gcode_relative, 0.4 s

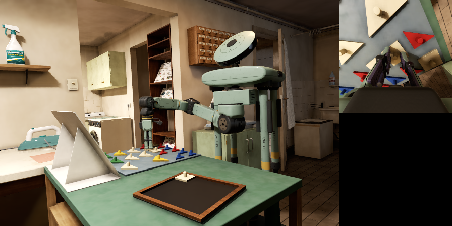R 444 -406 36, 0 0 -100, -81 -59 0, 24. Base. Camera 1391 474 294, -79 -61 -6, -60 80 -5

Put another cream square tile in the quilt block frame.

G91 G1 X0.0 Y0.0 Z0.0 A0.0 B0.0 C0.0 S0.1
